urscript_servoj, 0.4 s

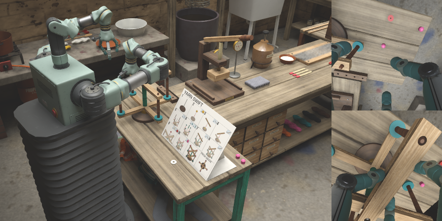R joints 91 0 -89 87 -120 105 153, 446 111 1001, -3 7 -100, 15 99 7, 57, tips 0 -11 145, 39 29 147, -39 29 146. L joints 94 60 -76 94 -138 137 108, 486 390 1093, -1 0 -100, -57 82 0, 82, tips 0 15 147, 56 -33 147, -57 -33 146. Torso joints 402. Base. Camera -490 -1278 1959, 54 63 -56, 76 -65 -1
servoj([1.5920, -0.0050, -1.5574, 1.5209, -2.0968, 1.8267, 2.6752]) # right
rq_move(153) # right
set_thumb([0.000, -0.011, 0.145]) # right
set_index([0.039, 0.029, 0.147]) # right
set_middle([-0.039, 0.029, 0.146]) # right
servoj([1.6441, 1.0411, -1.3337, 1.6459, -2.4078, 2.3838, 1.8925]) # left
rq_move(109) # left
set_thumb([0.000, 0.015, 0.147]) # left
set_index([0.056, -0.033, 0.147]) # left
set_middle([-0.057, -0.033, 0.146]) # left
set_torso([0.402])
set_base([0.000, 0.000, 0.0000])

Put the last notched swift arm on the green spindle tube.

servoj([1.5821, -0.0083, -1.5556, 1.4928, -2.0779, 1.8287, 2.6495]) # right
rq_move(181) # right
set_thumb([0.000, -0.001, 0.141]) # right
set_index([0.038, 0.022, 0.146]) # right
set_middle([-0.038, 0.022, 0.146]) # right
servoj([1.6442, 1.0406, -1.3340, 1.6449, -2.4078, 2.3838, 1.8919]) # left
rq_move(108) # left
set_thumb([0.000, 0.016, 0.147]) # left
set_middle([-0.056, -0.033, 0.147]) # left
set_base([0.000, 0.000, -0.0001])
